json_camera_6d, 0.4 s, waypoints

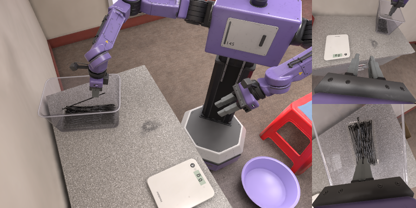R -257 -44 1011, -24 60 76, -10 -80 60, 3. L 236 17 866, -76 45 47, -10 -79 60, 30. Camera 1792, -1 -60 -80
{"right": {"position": [-0.257, -0.044, 1.011], "rotation": [-0.966, -0.067, -0.248, -0.099, -0.795, 0.598], "gripper": 0.003}, "left": {"position": [0.236, 0.017, 0.866], "rotation": [-0.643, -0.411, -0.646, -0.101, -0.791, 0.603], "gripper": 0.030}}

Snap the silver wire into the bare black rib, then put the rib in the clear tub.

{"right": {"position": [-0.250, -0.004, 1.066], "rotation": [-0.980, -0.047, -0.194, -0.082, -0.793, 0.604], "gripper": 0.000}, "left": {"position": [0.236, 0.017, 0.866], "rotation": [-0.643, -0.411, -0.646, -0.101, -0.791, 0.603], "gripper": 0.030}}
